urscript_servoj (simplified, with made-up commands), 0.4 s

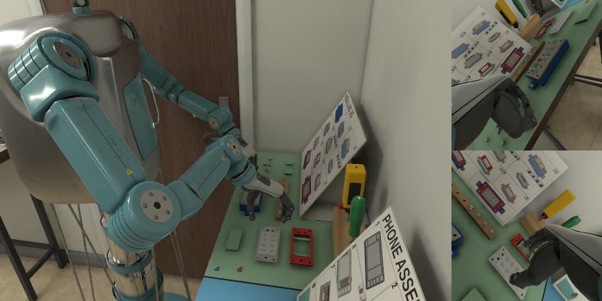R joints 37 35 -68 109 10 -79 73, 432 -140 86, 0 0 -100, 100 -8 0, 64, tips 15 7 124, 21 86 125, 4 86 125. L joints 19 45 -52 100 33 -39 13, 405 197 17, 2 -1 -100, -82 57 -2, 2, tips 18 -33 106, 19 -58 108, 6 -43 69. Torso joints 459. Base. Camera 328 -820 624, 1 89 -45, 100 -4 -6
right: servoj([0.6432, 0.6087, -1.1887, 1.9061, 0.1697, -1.3715, 1.2800])
right: rq_move(84)
right: set_thumb([0.015, 0.007, 0.124])
right: set_index([0.021, 0.086, 0.125])
right: set_middle([0.004, 0.086, 0.125])
left: servoj([0.3315, 0.7886, -0.9038, 1.7413, 0.5780, -0.6766, 0.2327])
left: rq_move(249)
left: set_thumb([0.018, -0.033, 0.106])
left: set_index([0.019, -0.058, 0.108])
left: set_middle([0.006, -0.043, 0.069])
set_torso([0.459])
set_base([0.000, 0.000, 0.0000])

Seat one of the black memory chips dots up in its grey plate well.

right: set_thumb([0.015, 0.006, 0.124])
left: servoj([0.3584, 0.8115, -0.9303, 1.7698, 0.5788, -0.6883, 0.2667])
left: rq_move(254)
left: set_thumb([0.018, -0.036, 0.105])
left: set_index([0.019, -0.054, 0.107])
left: set_middle([0.006, -0.043, 0.065])
